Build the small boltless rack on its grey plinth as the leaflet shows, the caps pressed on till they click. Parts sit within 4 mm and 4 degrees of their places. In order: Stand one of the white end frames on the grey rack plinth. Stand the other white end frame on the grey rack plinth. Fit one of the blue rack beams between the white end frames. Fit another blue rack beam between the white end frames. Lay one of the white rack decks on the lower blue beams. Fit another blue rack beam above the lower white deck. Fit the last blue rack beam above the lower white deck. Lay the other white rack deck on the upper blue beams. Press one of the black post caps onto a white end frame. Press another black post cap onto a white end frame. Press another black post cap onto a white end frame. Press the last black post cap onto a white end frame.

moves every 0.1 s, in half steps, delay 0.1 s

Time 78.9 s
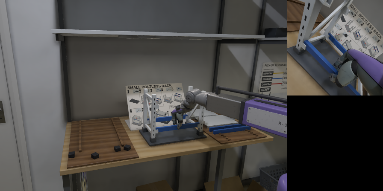C514 R552610522502600501454500589014t515533622i521563623m504560623r488558619l472560608e583559478

Rt500498500i500501500l500506500
hold
hold
R503494499l500501500
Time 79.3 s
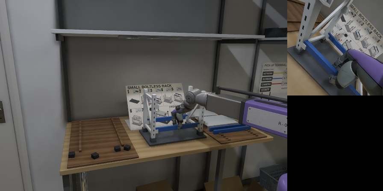C514 R552610522502600501454500589020t515530622i521565623m504565623r488565619l472567608e583559478

R503480499
R503464499
R503456499
R503458499
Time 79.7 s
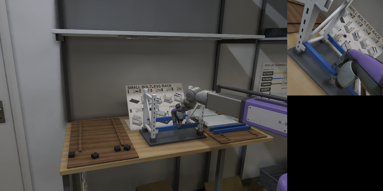C514 R552605522502600501454500589020t515530622i521565623m504565623r488565619l472567608e583555478

R503476499
hold
hold
R524494487501502503500t500501500i500499500m500499500l500499500
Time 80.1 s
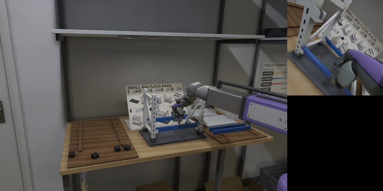C514 R552601522502600501454500589020t515530622i521565623m504565623r488565619l472567608e583552478

R549492474501506504500
R580490464500510506500
R598488462499512508500
R612488469499516510500
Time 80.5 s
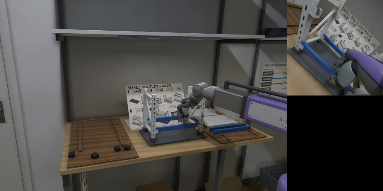C514 R564600517498600501459498591018t515531622i521564623m504564623r488565619l472567608e597552470

R615492478499520510500
R618494496501526511500
R616496512501530509500
R614498533501532509500
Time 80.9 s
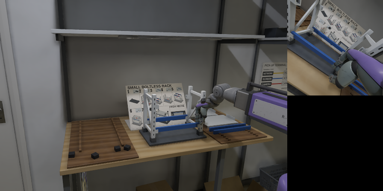C514 R587599514490599502474495596018t515531622i521564623m504564623r488565619l472567608e617552465

R607502547501534509500
R601504564501536509500
R590506575502538507500
R581508585502538507500
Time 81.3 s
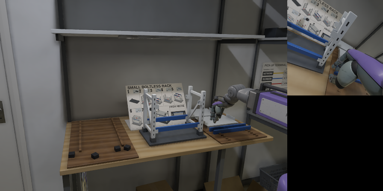C514 R608599525484599506498494600018t515531622i521564623m504564623r488565619l472567608e629554472

R575508589502538507500
R572508592502538507500
R571510594502538505500
R569510595502538505500
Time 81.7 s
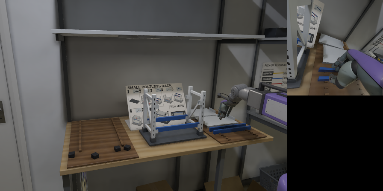C514 R623601544480597511525494597018t515531622i521564623m504564623r488565619l472567608e636556488

R569510595502538505500
R569508595504538508500
R568508593504536508500
R569508594502538507500
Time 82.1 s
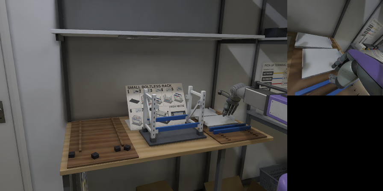C514 R636603563479596517550496587018t515531622i521564623m504564623r488565619l472567608e641558506

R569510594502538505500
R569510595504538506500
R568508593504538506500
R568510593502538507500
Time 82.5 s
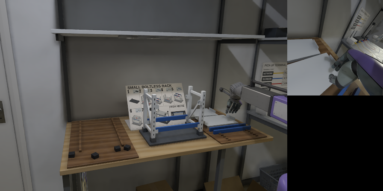C514 R650606583479595524571498570018t515531622i521564623m504564623r488565619l472567608e647560527

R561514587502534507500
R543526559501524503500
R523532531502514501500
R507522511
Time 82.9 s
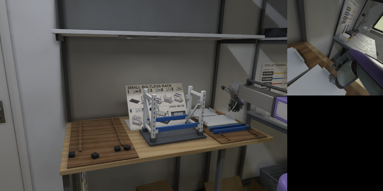C514 R661610598481594528584501554018t515531622i521564623m504564623r488565619l472567608e651564541

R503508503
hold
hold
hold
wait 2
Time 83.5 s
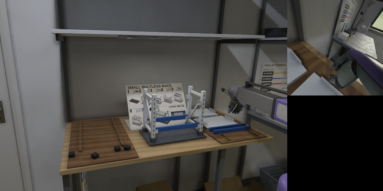C514 R661612599482594529585500553018t515531622i521564623m504564623r488565619l472567608e651565542

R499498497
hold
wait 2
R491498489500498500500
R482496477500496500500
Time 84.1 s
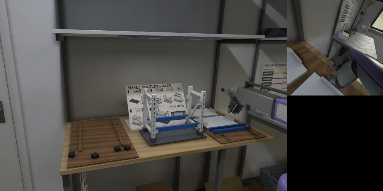C514 R661612599482594529585500553018t515531622i521564623m504564623r488565619l472567608e650565541

R477496473500494500500
R481496476500494500500
R490498486
R498498493
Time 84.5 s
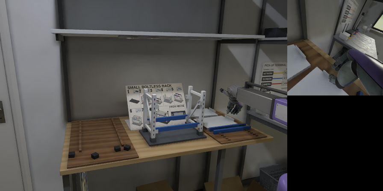C514 R657612594481594528583500556018t515531622i521564623m504564623r488565619l472567608e648565536

hold
hold
R501512498
R503526499
R503534499
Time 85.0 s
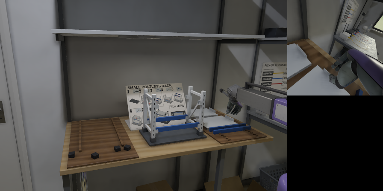C514 R656614594481594528582500557018t515531622i521564623m504564623r488565619l472567608e648568536

R503530499
R501528498
R501522498
R501512496
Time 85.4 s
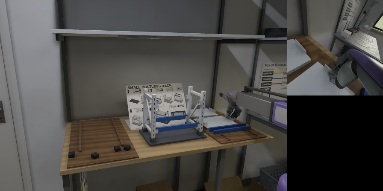C514 R657620594481594528582500557018t515531622i521564623m504564623r488565619l472567608e648572536

hold
hold
Rt500501501i500498500m500497500l500499500
Rt500504500i500495499m500494500r500496500l500496500
Rt500505500
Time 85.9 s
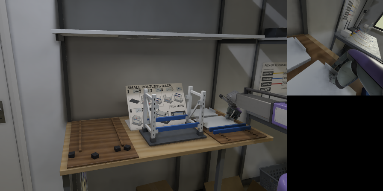C514 R657622594481594528582500557017t515531622i521563623m504562623r488565619l472566608e648574536

Rt500505500m500494500l500496500
Rt500504500m500494500r500496500l500497500
Rt500504500m500494500l500497500
Rt500505500m500495500r500496500l500497500
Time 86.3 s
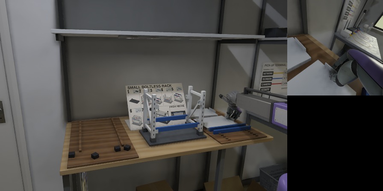C514 R657622594481594528582500557005t515537622i521559622m504555623r488560619l472561608e648574536

Rt500505500m500499499r500496500l500497500
Rt500505500i500503501r500496500l500497500
Rt501507497i500501500m501495498r500495500l500496500
Rt503523487i499491497m501489495l501496499
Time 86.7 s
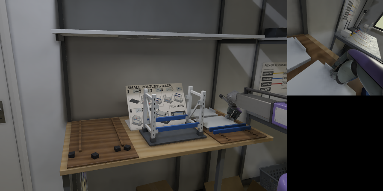C514 R657622594481594528582500557002t515540623i521560622m503554623r488556619l472558608e648574536

Rt506536475i499480493m502484493
Rt507538472i499479492m502482491
Rt506537473l500499500
Ri499479492m504481490r500499500
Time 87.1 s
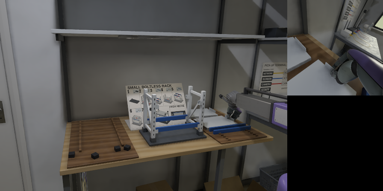C514 R657622594481594528582500557000t517544621i522558622m502553624r488552619l473554607e648574536

hold
hold
hold
R501494498
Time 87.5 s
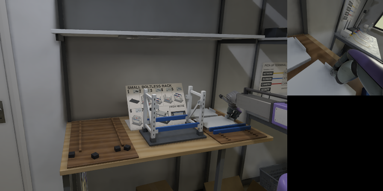C514 R657622594481594528582500557000t517544621i518556621m504553624r488551619l473553607e648574536

R497476497
R493456496
R487434494
R482420492
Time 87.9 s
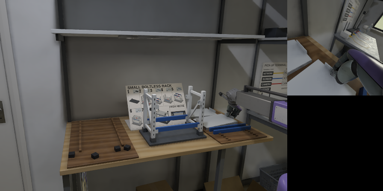C514 R655615594481594528582500557000t517543621i518556621m504553624r488551619l473553607e646567536

R478412490t504537473i502482493m502481489
R478410490
R482410492
R486412493t503539472i499485494
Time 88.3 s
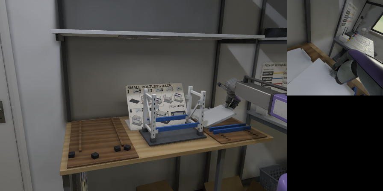C514 R651599592481594528583499557000t517541622i521555621m504553624r488551619l473553607e643556534

R487426494
R491446495
R497470497
R501488498
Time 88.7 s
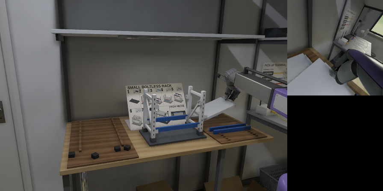C514 R648586591481594528583499556000t517541622i521555621m504553624r488551619l473553607e640542533

hold
hold
R507476486506504508500
R512450472512508515500t502540472m502481489
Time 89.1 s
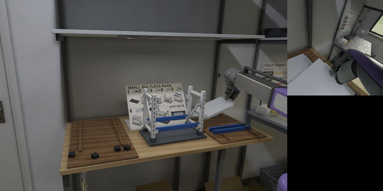C514 R649585591480593530583500556000t517541622i521555621m504553624r488551619l473553607e641541532

R517424455519512519500
R520408448524514523500
R524400443525514526500
R524400443525514526500i499486494m502480488r501494498
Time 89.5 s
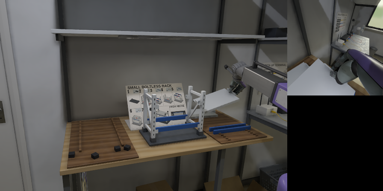C514 R652567582471584546588504548000t516541622i521554621m504553624r488552619l473553607e646530518

R520398441526516524500
R513402439526514524500
R500408432524512523500
R485416425523508520500
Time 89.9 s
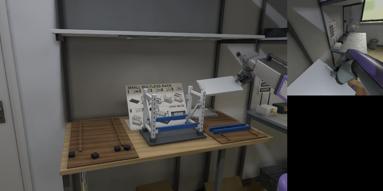C514 R654547570465569563591510540000t515541622i518554620m503553624r488550619l473553607e650519500

R467426419521504518500
R453438414519500513500
R441452414514498509500
R432466415511496506500
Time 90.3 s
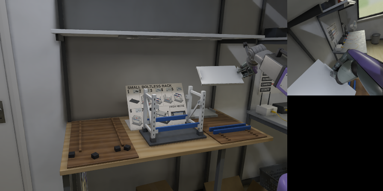C514 R645533553460557572591512540000t515541622i518554620m503553624r488550619l473553607e644514480

R425478417506494500500
R420488418502494494500
R418500419498494489500
R415514422493494483500
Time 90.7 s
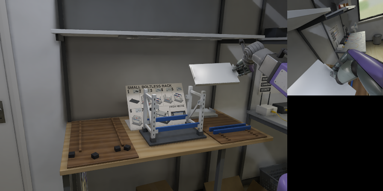C514 R631530538460556573590508543000t515541622i518554620m503553624r488550619l473553607e635513467

R415526427487494476500
R416534431483496471500
R415540433481496468500t502540472i502486495
R415544433481496468500
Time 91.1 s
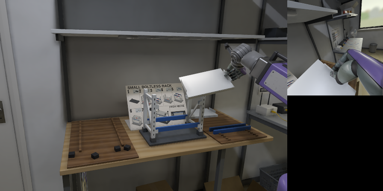C514 R614536522470569566589494546000t515541622i518554620m503553624r488550619l473553607e619516455

R417544434479496468500
R417544434479498468500
R415544435479498468500i501488496r501494497
R416544437479498468500
